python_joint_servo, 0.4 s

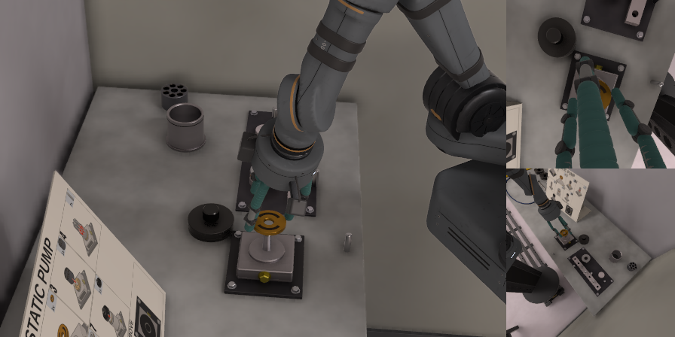R joints -45 -38 23 134 143 -35 -73, 314 369 965, 36 -3 -93, 39 -90 18, 68. Torso joints 812. Camera -591 926 1880, 68 -40 -62, -49 -87 3
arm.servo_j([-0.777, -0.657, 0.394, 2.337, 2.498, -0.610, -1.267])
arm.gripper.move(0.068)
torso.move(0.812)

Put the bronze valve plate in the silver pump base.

arm.servo_j([-0.781, -0.657, 0.421, 2.326, 2.492, -0.598, -1.224])
arm.gripper.move(0.060)
